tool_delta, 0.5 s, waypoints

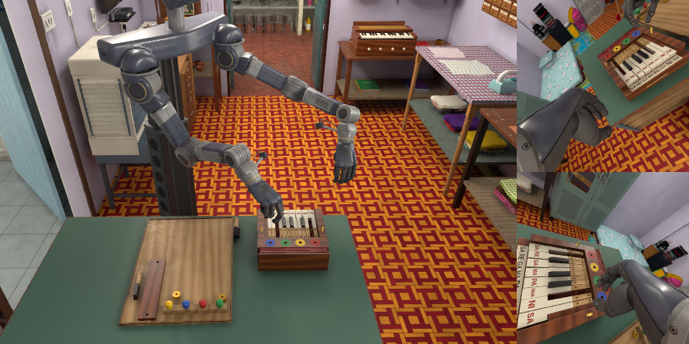R 41 910 1068, 5 100 -7, 80 -8 -60, 20, tips 15 29 125, 24 64 125, 7 64 125, -10 40 64, -21 39 58. L 293 899 1283, -7 99 12, 3 -12 99, 20, tips 15 -29 124, 21 -64 125, 4 -64 126, -12 -65 122, -28 -67 109. Base. Camera 1890, 0 56 83, 100 0 0

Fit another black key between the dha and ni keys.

R395444500501494575501t500500500i500501500m500500500r500500501l500500501 L500500500500500500499t500499500i500500500m500499499r500500500l500500500 B500500500
